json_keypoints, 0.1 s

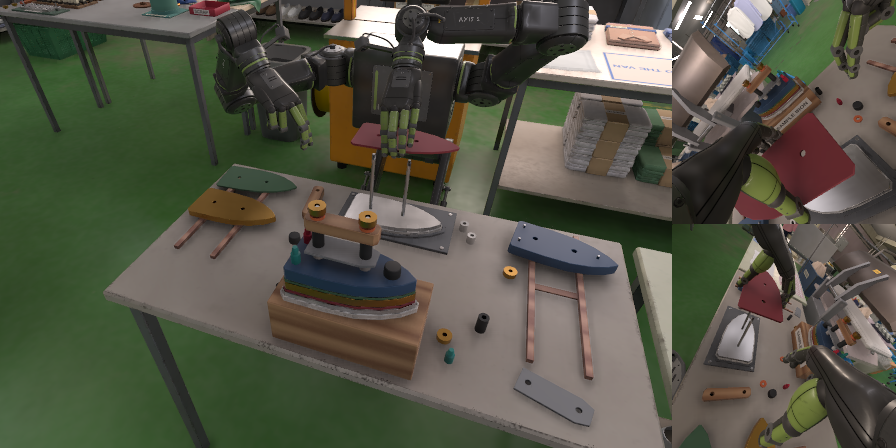R 486 -164 222, -3 2 -100, 41 91 1, 96, tips 15 -11 123, 24 105 124, 6 105 125, -10 40 66, -22 39 59. L 442 62 228, 2 13 -99, -100 0 -2, 96, tips 15 13 123, 21 -106 124, 4 -103 126, -13 -102 122, -27 -97 106. Base. Camera 1245 217 667, -72 -26 -64, -34 94 0
{"right": {"points": [490.0, -167.0, 342.3, 462.2, -217.3, 222.0, 509.5, -111.4, 222.7], "thumb": [14.8, -11.2, 123.0], "index": [23.9, 104.9, 124.4], "middle": [6.0, 105.5, 125.4], "ring": [-9.6, 40.0, 66.2], "little": [-21.5, 39.4, 59.4]}, "left": {"points": [438.9, 46.9, 346.8, 383.6, 62.5, 226.6, 499.6, 62.3, 229.2], "thumb": [15.2, 13.0, 122.7], "index": [21.3, -106.3, 124.0], "middle": [3.8, -103.1, 125.8], "ring": [-12.7, -101.6, 121.5], "little": [-27.0, -96.8, 106.2]}, "base": [0.0, 0.0, 0.000]}

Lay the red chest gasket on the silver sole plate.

{"right": {"points": [490.1, -166.5, 342.5, 462.3, -216.9, 222.3, 509.7, -111.0, 222.9], "thumb": [14.7, -11.3, 122.5], "index": [24.0, 104.7, 124.5], "middle": [6.0, 105.3, 125.4], "ring": [-10.4, 39.8, 65.8], "little": [-20.8, 38.7, 59.6]}, "left": {"points": [433.2, 36.3, 323.9, 381.8, 51.6, 203.8, 489.5, 51.2, 206.0], "thumb": [15.2, 2.8, 125.7], "index": [21.2, -99.6, 126.1], "middle": [3.8, -101.5, 125.3], "ring": [-12.7, -99.6, 121.9], "little": [-27.4, -98.2, 105.5]}, "base": [0.2, 0.2, 0.000]}
